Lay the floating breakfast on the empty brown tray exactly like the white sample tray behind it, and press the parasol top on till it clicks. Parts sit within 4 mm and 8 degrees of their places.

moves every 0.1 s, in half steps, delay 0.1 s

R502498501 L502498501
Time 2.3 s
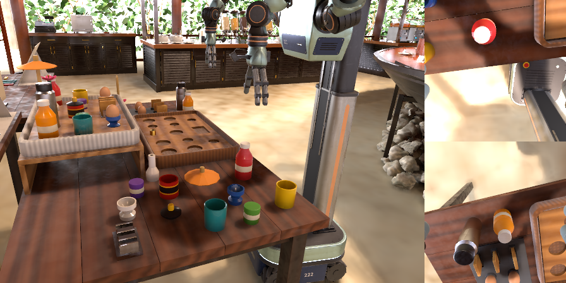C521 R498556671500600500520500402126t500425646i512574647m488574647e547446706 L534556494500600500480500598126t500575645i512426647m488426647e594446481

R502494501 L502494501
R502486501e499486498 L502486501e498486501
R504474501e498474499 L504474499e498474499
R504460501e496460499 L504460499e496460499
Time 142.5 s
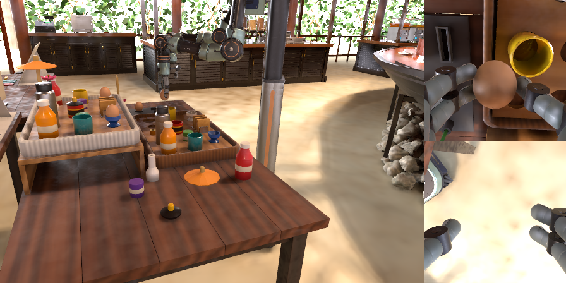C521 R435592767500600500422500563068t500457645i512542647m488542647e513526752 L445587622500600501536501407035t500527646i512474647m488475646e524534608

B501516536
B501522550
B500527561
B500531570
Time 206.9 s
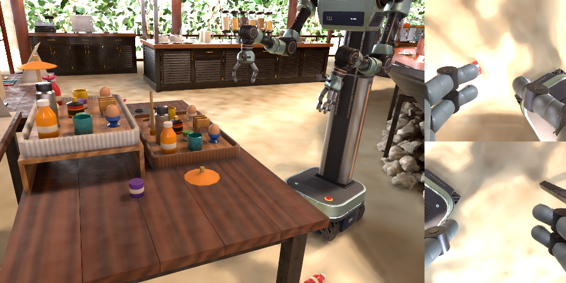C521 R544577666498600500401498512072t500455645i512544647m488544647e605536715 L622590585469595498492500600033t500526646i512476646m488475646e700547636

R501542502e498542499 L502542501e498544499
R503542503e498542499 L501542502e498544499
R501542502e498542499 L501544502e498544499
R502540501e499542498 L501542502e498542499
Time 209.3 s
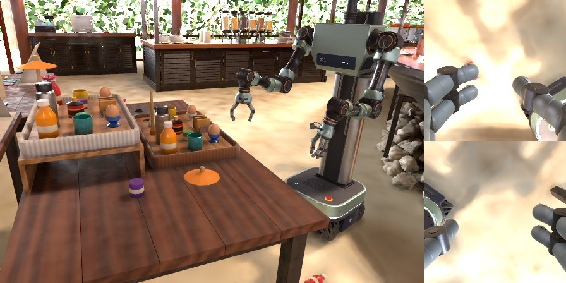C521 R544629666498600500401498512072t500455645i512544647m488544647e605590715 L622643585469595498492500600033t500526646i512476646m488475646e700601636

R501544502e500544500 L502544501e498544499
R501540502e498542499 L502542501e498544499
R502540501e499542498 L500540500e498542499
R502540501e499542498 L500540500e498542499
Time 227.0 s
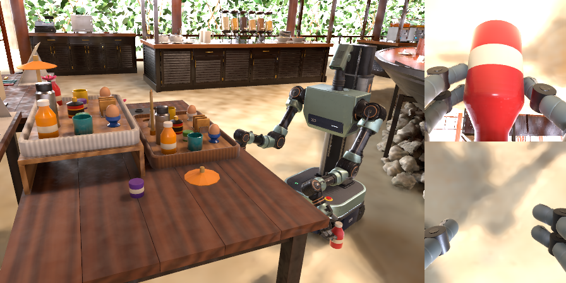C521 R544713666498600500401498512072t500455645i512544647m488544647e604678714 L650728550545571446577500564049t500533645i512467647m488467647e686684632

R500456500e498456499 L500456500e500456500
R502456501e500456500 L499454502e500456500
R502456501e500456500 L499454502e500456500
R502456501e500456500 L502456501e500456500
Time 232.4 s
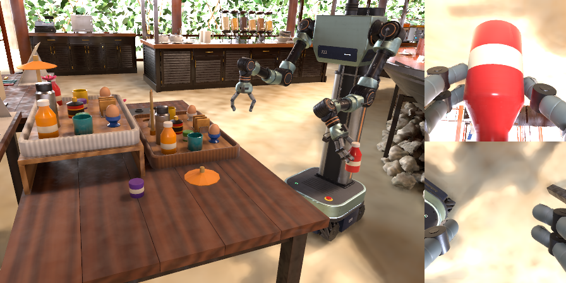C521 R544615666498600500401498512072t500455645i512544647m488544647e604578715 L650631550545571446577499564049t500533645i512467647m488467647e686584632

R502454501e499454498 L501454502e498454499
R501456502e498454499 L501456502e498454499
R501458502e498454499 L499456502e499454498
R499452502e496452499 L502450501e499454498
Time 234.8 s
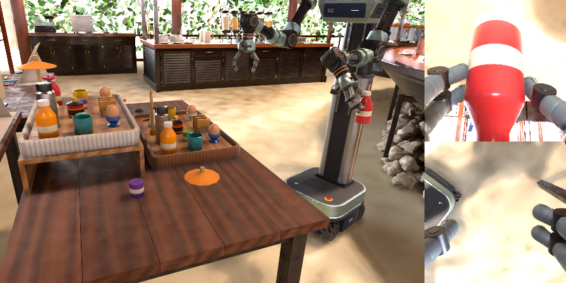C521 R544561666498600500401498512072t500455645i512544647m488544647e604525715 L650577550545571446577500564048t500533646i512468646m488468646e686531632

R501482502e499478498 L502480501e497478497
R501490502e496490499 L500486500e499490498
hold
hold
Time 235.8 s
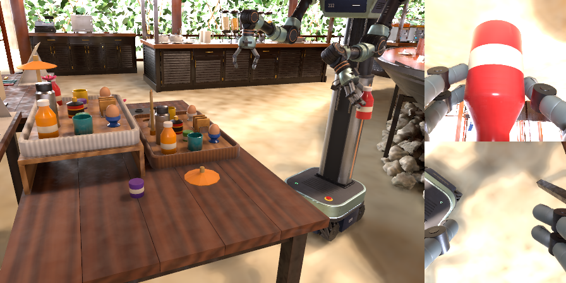C521 R544558666498600500401498512073t500454646i512545647m488545647e605521715 L650573550545571446577500564048t500533646i512468646m488468646e686526632

Rt500477501i500525500m500524500
Rt500481499i500518499m500518499
Ri500515498m500515498
Rt500492498
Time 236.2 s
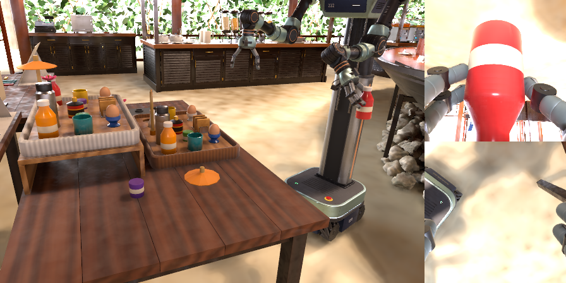C521 R544558666498600500401498512118t500432647i512567648m488566648e605521715 L650573550545571446577499564048t500533646i512468646m488468646e686526632

Rt500496499
hold
B502500499
B506499494
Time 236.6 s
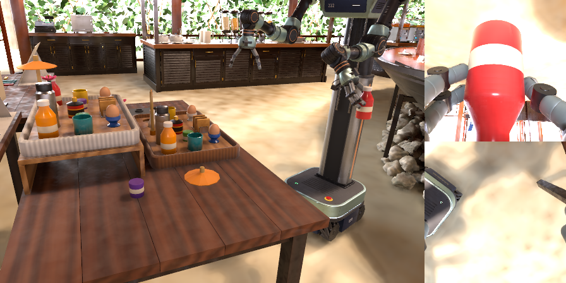C521 R544558666498600500401498512126t500425645i512574647m488574647e605521715 L650573550545571446577499564048t500533646i512468646m488468646e686526632

B513499487
B521498480
B528497473
B535496466
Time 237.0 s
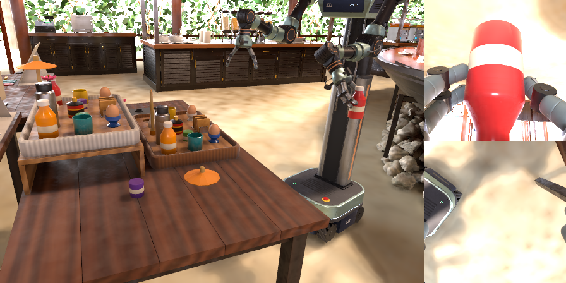C521 R538557669498600500401498516126t500424645i512574647m488574647e601520715 L639573549543571444580500560048t500533646i512468646m488468646e680526629

B541496460
B547495454
B551493449
B555493446
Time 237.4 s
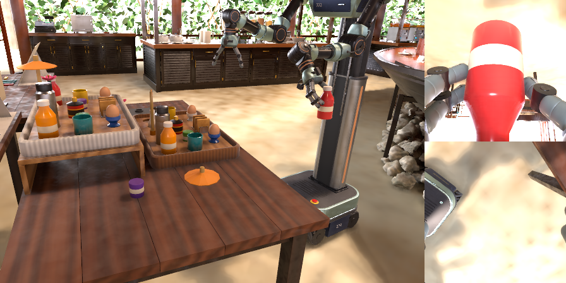C521 R519558677498600500404498528126t500424645i512574647m488574647e588520716 L606573547536571439586500551048t500533646i512468646m488468646e658526622

B560492441
B562492439
B563491437
B566491434
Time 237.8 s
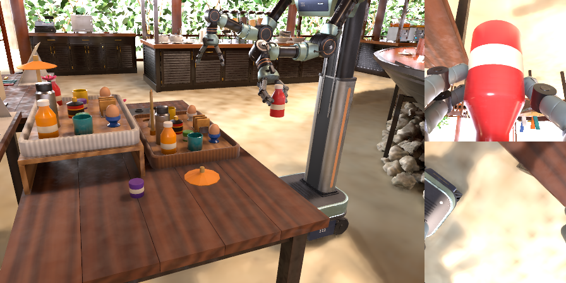C521 R495558694498600501410498543126t500424645i512574647m488574647e571520721 L559573551526571434593499536048t500533646i512468646m488468646e624526617

B567490434
B567491435
B565491436
L503494503 B563491437
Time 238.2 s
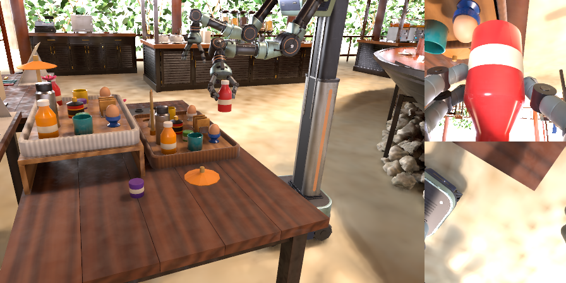C521 R472558717498600501419498559126t500424645i512574647m488574647e552521729 L508573565513571431598499518048t500533646i512468646m488468646e585526618

B559492441
B557493444
B553493448
B547494454
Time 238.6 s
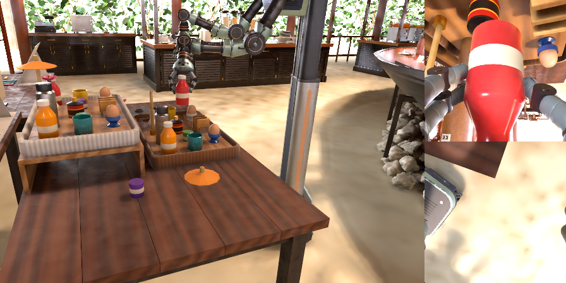C521 R456558742498600501430498572126t500425645i512574647m488574647e536521741 L466573585501571430600499501048t500533646i512468646m488468646e549526625

B543495457
B536496464
B530497470
B523498478
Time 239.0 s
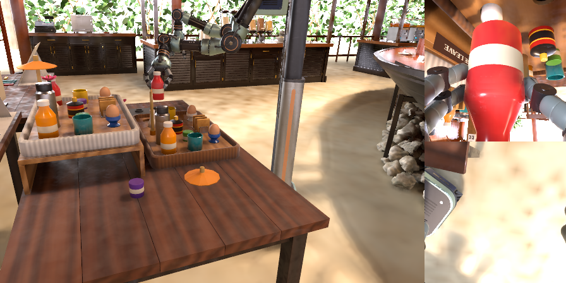C521 R447558760499600501439498579126t500425645i512574647m488574647e526521750 L438573604493571430599499490048t500533646i512468646m488468646e525526634

B515499484
B508499491
hold
hold
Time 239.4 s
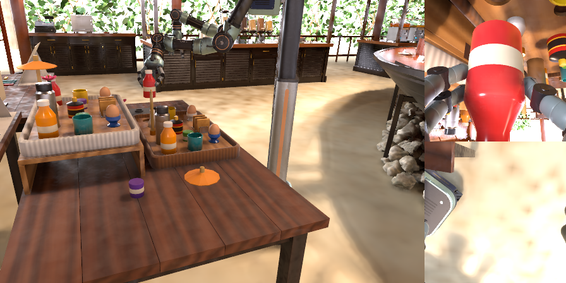C521 R445558767499600501442498582126t500425645i512574647m488574647e522521754 L430573611490571430599499485048t500533646i512468646m488468646e515526638

hold
hold
hold
L498510491502500501500
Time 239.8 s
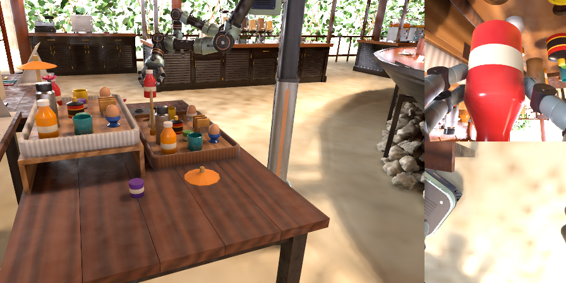C521 R445558766498600501442498582126t500425645i512574647m488574647e522521754 L431573610490571430599499485048t500533646i512468646m488468646e515526638

L498526483506500502500
L499550475508500502500
L499570473508500500500
L500582477506500500500
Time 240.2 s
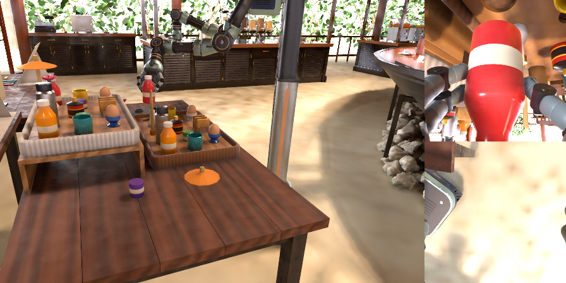C521 R445558766498600501442498582126t500425645i512574647m488574647e522521754 L430581607490573433599501486048t500533646i512468646m488468646e514526635

L499580487506500502500
L501564496
L500544500
L504520501
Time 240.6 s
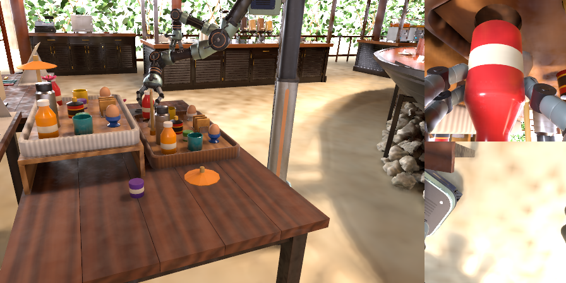C521 R445558766498600501442498582126t500425645i512574647m488574647e522521754 L429596604490575435599501486048t500533646i512468646m488468646e510524633

L504504501
hold
hold
L502496501
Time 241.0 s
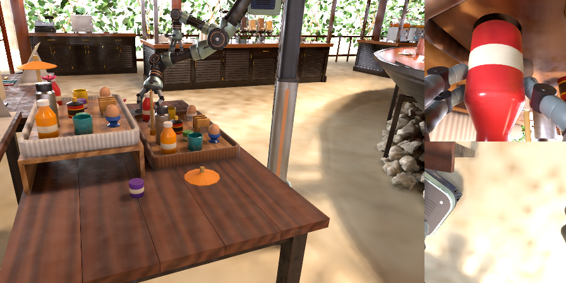C521 R445558766498600501442498582126t500425645i512574647m488574647e522521754 L429598604490575435599501486048t500533646i512468646m488468646e509523633

hold
L502498501
L502500501499502498500
L502504501
L501506502
L502506501
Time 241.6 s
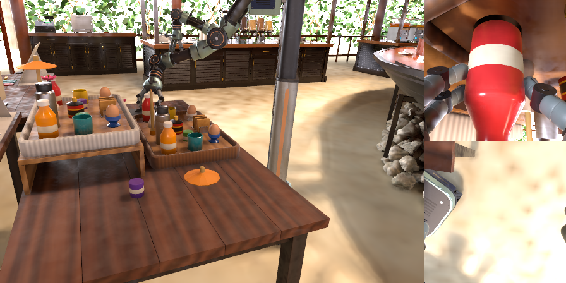C521 R445558766498600501442498582126t500425645i512574647m488574647e522521754 L429599604490575435599500485048t500533646i512468646m488468646e508523633

L502506501
L504506501
L504506501
L504504501
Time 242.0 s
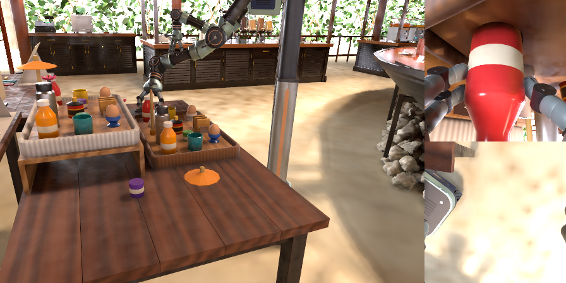C521 R445558766498600501442498582126t500425645i512574647m488574647e522521754 L429601604490575435599500485048t500533646i512468646m488468646e506522633

hold
hold
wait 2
L504496499
hold
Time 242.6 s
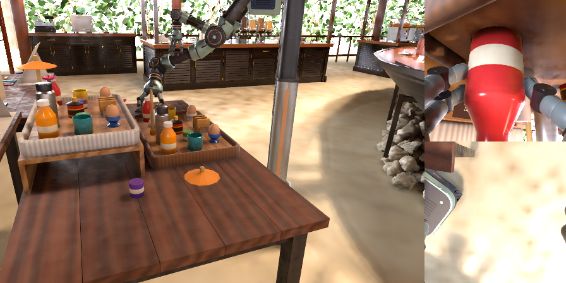C521 R445558766498600501442498582126t500425645i512574647m488574647e522521754 L429602604490575435599500485048t500533646i512468646m488468646e505521634

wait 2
Lt500493499i500506499m500506499
Lt500501500i500501500m500501500
Lt500501500i500499500m500498500
L504498499t500502500i500497500m500497500
Lt500503500i500496500m500496500
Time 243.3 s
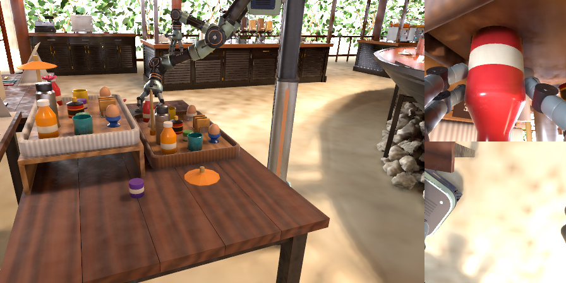C521 R445558766498600501442498582126t500425645i512574647m488574647e522521754 L429602604490575435599500485051t500535646i512467646m488467646e506522634

Lt500508500i500492500m500492500
Lt500508500i500491500m500492500
Li500494500
hold
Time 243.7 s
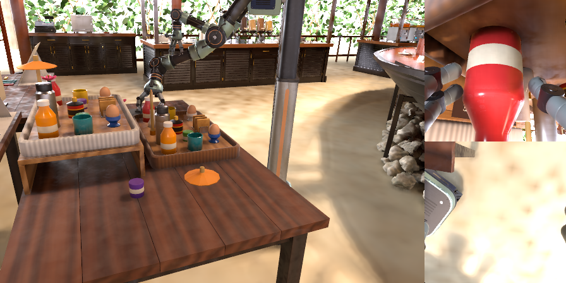C521 R445558766498600501442498582126t500425645i512574647m488574647e522521754 L429602604490575435599500485067t500543646i512459646m488459646e506522633

hold
L502484501
L502462501
L504434501
L504406499
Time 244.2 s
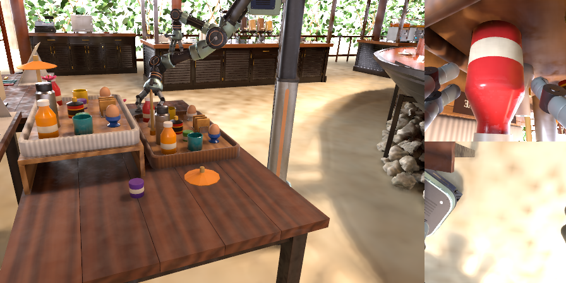C521 R445558766498600501442498582126t500425645i512574647m488574647e522521754 L429599604490575435599500485069t500544646i512458646m488458646e508523633

L503402497504492501500
L502418492511480499500
L501440490517470498500
L499460487521466498500
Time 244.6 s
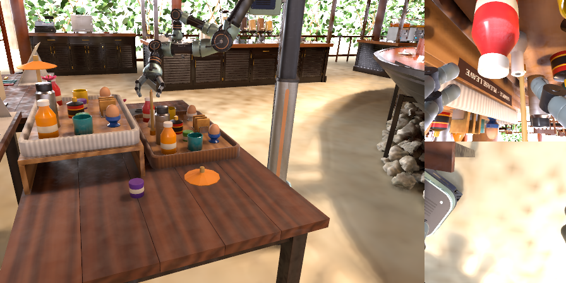C521 R445558766498600501442498582126t500425645i512574647m488574647e522521754 L430582604493578437600501490070t500544646i512458646m488458646e512525631

L502470486523466500500
L504474486522466502500
L506474487522466504500
L503476488522466504500
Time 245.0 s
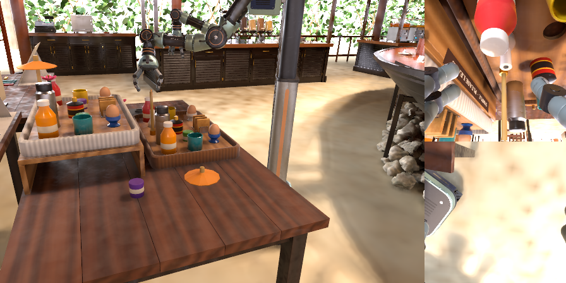C521 R445558766498600501442498582126t500425645i512574647m488574647e522521754 L430575602507586450599501514070t500544646i512458646m488457646e506522625

L504478486523466506500
L504480486521466508500
L506482487521466508500
L505482489520466510500
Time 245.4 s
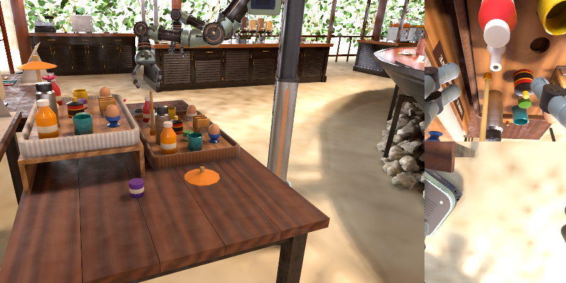C521 R445558766498600501442498582126t500425645i512574647m488574647e522521754 L430571599513593466593501538070t500544646i512458646m488457646e503518617

L505480489520466512500
L506482487520468512500
L506484487519468513500
L506484487517466515500
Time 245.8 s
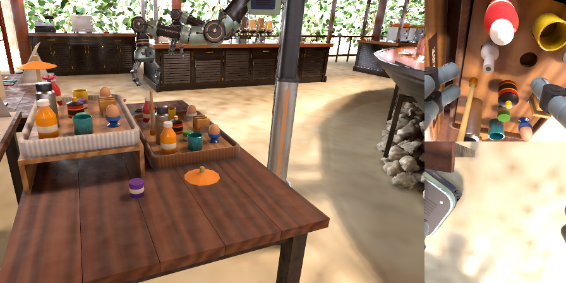C521 R445558766498600501442498582126t500425645i512574647m488574647e522521754 L431568598513597481583501556070t500544646i512458646m488457646e504517608

L507484489517466515500
L507484489516466517500
L507486489514466516500
L507486489514466518500
